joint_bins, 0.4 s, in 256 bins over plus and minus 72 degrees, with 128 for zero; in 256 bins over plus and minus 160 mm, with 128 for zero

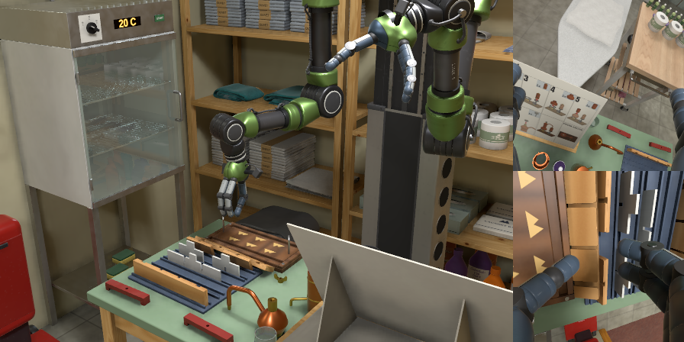R joints 12 -11 103 -3 -110 -25, 402 -258 925, 36 16 -92, 91 17 38, 34, tips 0 -26 145, 12 25 146, -12 25 146. L joints 16 12 147 46 -92 113, 547 253 1395, 80 10 -59, 31 -91 28, 126, tips 0 75 145, 12 -74 147, -12 -74 147. Torso joints 817. Base. Camera 1467 817 1626, -69 -63 -36, -67 74 -2

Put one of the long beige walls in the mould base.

119 128 129 146 136 210 68 128 128 128 128 128 128 128 128 128 128 128 128 128 128 128 255 128 128 128 128 128 128 128 128 128 128 128 128 128
